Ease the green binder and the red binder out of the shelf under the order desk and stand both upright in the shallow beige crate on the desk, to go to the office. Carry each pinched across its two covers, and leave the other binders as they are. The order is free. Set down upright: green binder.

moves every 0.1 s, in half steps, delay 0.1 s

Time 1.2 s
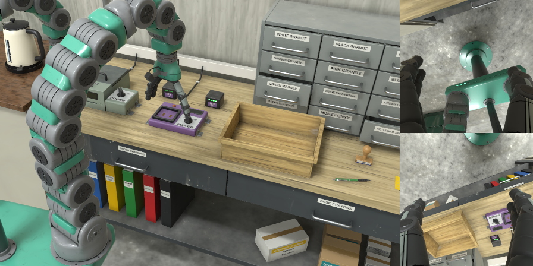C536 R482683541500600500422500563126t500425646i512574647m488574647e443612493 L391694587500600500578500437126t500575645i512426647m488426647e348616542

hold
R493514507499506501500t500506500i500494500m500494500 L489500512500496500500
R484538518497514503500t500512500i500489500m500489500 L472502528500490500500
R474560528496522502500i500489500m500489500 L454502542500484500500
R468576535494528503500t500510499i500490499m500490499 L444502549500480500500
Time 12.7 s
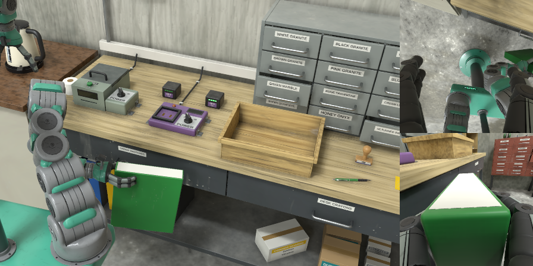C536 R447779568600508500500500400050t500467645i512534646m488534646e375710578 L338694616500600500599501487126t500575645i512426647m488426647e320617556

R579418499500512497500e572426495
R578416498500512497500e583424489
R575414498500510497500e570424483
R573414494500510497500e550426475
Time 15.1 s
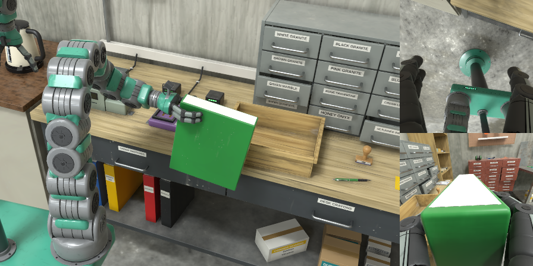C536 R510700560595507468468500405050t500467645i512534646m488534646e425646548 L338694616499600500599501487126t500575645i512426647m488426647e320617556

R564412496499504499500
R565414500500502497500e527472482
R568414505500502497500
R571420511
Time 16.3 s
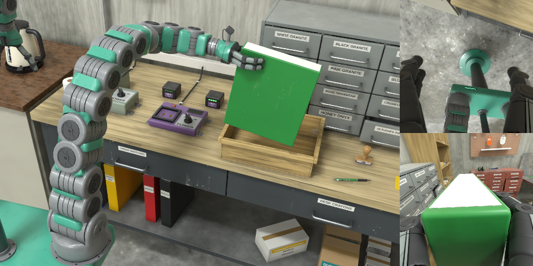C536 R556659572593507465465499406050t500467645i512534646m488534646e454638551 L338694616499600500599501487126t500575645i512426647m488426647e320617556

R540548575500496497500
R529554567
R521556563500496497500
R517558559
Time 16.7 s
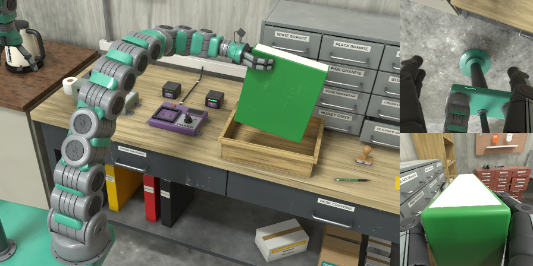C536 R567668589594506466466500406050t500467645i512534646m488534646e463649565 L338694616499600500599501487126t500575645i512426647m488426647e320617556

R514556556
R515554555
R517550553
R513544545
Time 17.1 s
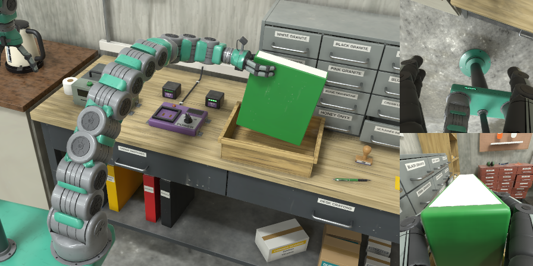C536 R571681601594506467467500406050t500467645i512534647m488534646e466661577 L338694616499600500599501487126t500575645i512426647m488426647e320617556

R510540534
R507530522
R505532518
R505530515
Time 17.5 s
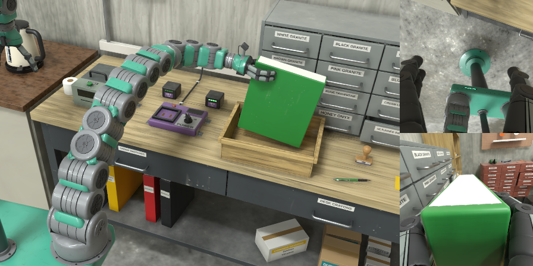C536 R573689609594506467467500406050t500467645i512534647m488534646e469670584 L338694616499600500599501487126t500575645i512426647m488426647e320617556

R505524515
R499518513498500496500
R489518509
R483516506498500496500
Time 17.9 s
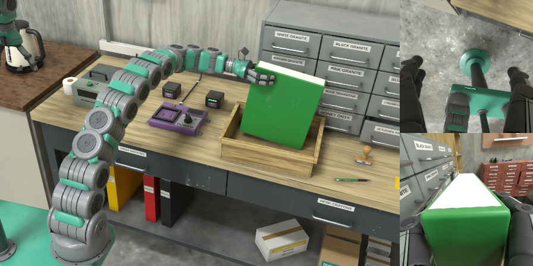C536 R574695612594506467467500406050t500467645i512534646m488534646e469675588 L338694616499600500599501487126t500575645i512426647m488426647e320617556

R480516507498500496500
R480514507498500496500
R482512505498500496500
R486508503498500496500
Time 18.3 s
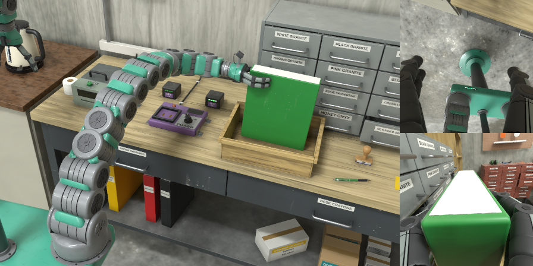C536 R570698614595502467467500405050t500467645i512534646m488534646e467677589 L338694616499600500599501487126t500575645i512426647m488426647e320617556

hold
hold
hold
hold
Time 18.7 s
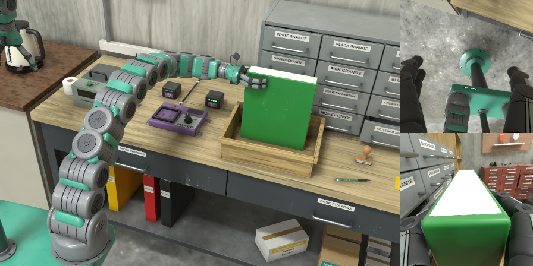C536 R568700614595500468468500405050t500467645i512534646m488534646e465678590 L338694616499600500599501487126t500575645i512426647m488426647e320617556

R499502501
R496504502501500501500t500524493i500479495m500480496
Rt500508498i500493499m500493499
Rt500499500i500501500m500501500
Rt500499500m500501500
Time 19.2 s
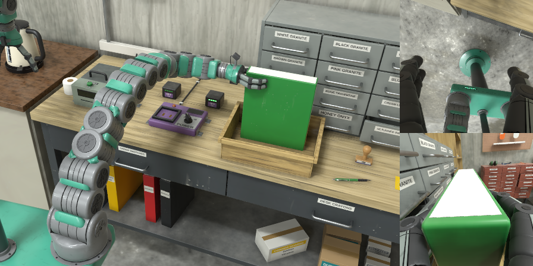C536 R568700614595501467467500405051t500467645i512534646m488534646e465678590 L338694616499600500599501487126t500575645i512426647m488426647e320617556

Rt500499500i500502500m500502500
Rt500499500i500502500m500502500
Rt500494500i500506500m500505500
Rt500492500i500506500m500506500
Rt500494500
Ri500502500
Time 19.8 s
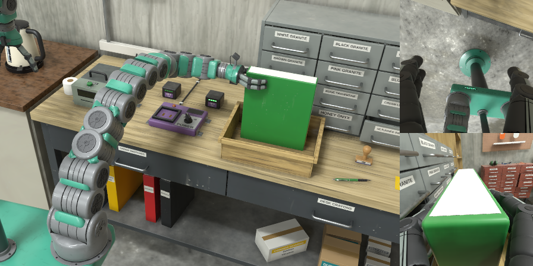C536 R568700614595501468468500405060t500461645i512539646m488538646e465678590 L338694616499600500599501487126t500575645i512426647m488426647e320617556

Rm500501500
hold
hold
R473494508
R446488518
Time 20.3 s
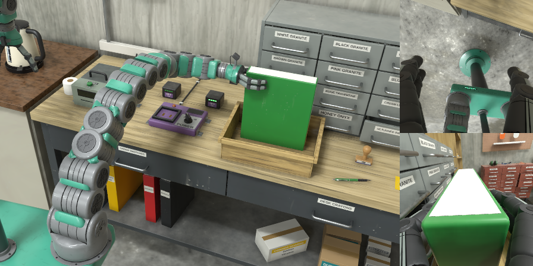C536 R567700614595501467467500405068t500457645i512542646m488542646e465678590 L338694616499600500599501487126t500575645i512426647m488426647e320617556

R422478529
R414474529
R400476514500500500500
R395484496500498500500
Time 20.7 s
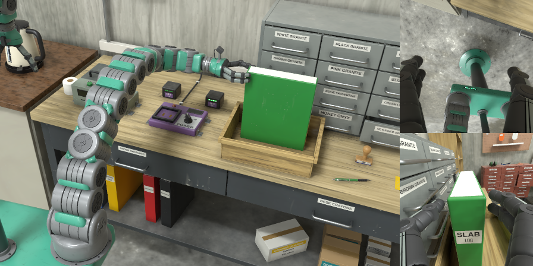C536 R553696619595501468468500405068t500457645i512542646m488542646e454674592 L338694616499600500599501487126t500575645i512426647m488426647e320617556

R393494481501496501500
R394500468501494501500e415454463
R396510457501494501500
R401518448501494501500
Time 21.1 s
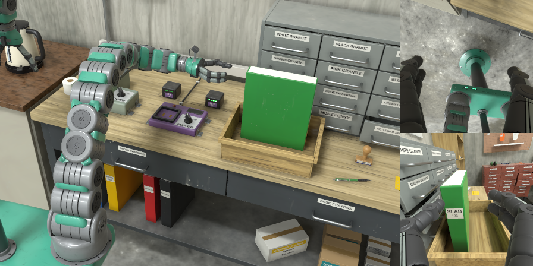C536 R528694615596501473473501404068t500457645i512542646m488542646e437665586 L338694616499600500599501487126t500575645i512426647m488426647e320617556

R404526445501494501500 L500500500
R408532443501494501500
R411542443500492500500
R414550446500492500500e425504467
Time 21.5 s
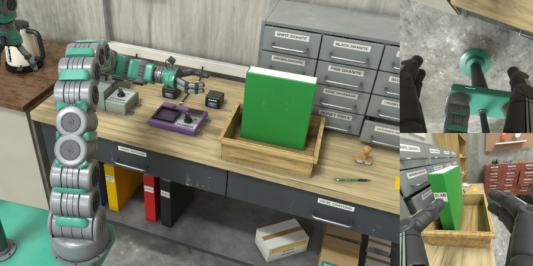C536 R508700604598502479479502402068t500457645i512542646m488542646e421659576 L338694616499600500599501487126t500575645i512426647m488426647e320617556

R417558446501492499500
R421566450500492497500
R424574455499492499500
R429580459499492499500
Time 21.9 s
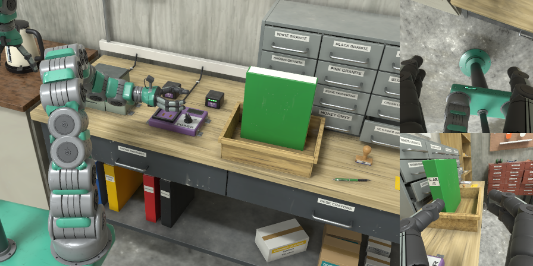C536 R492710594599499486486502401068t500457645i512542646m488542646e404662569 L338694616499600500599501487126t500575645i512426647m488426647e320617556

R432588462499490499500
R433592466499488499500
R439592469497488497500e422580508
R442592472497488497500e420588508
